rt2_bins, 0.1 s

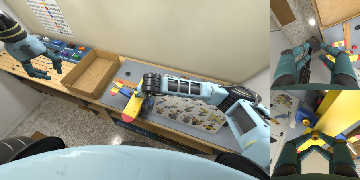R 414 -19 213, 39 7 -92, -17 98 1, 14, tips 19 -14 130, 19 16 131, -19 6 127, -19 -6 127. L 359 357 416, 0 0 -100, 80 -60 0, 26, tips 19 21 131, 19 -21 131, -19 -21 131, -19 21 131. Base. Head 5 57. Camera 122 7 692, 54 4 -84, 8 -100 0

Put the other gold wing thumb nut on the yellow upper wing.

0 128 128 128 128 128 134 224 128 125 129 128 133 130 128 130 129 128 126 129 128 128 128 128 128 128 195 128 128 128 128 128 128 128 128 128 128 128 128 128 128 128 128 128
